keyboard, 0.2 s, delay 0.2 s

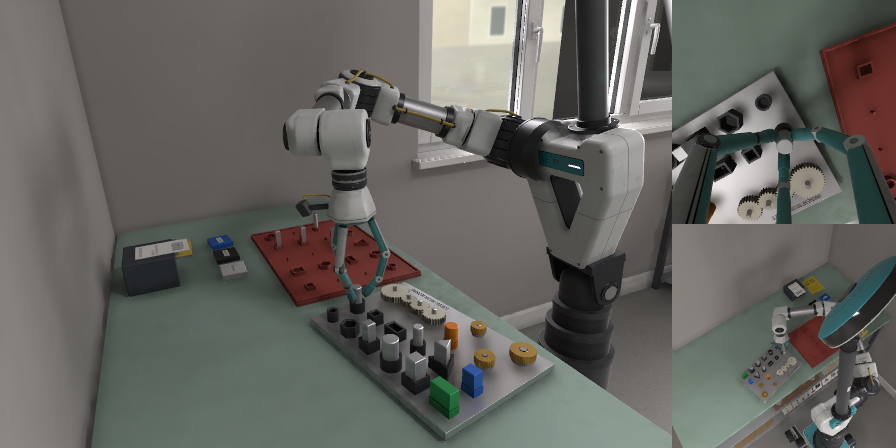R 16 405 742, 1 100 2, 46 -2 89, 19, tips 0 -15 199, 14 8 200, -15 8 200. Base. Camera 1301, -2 34 94, 100 5 0

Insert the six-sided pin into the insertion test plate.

> z12 thumb 0 -4 0 index 2 1 0 middle -2 2 -1
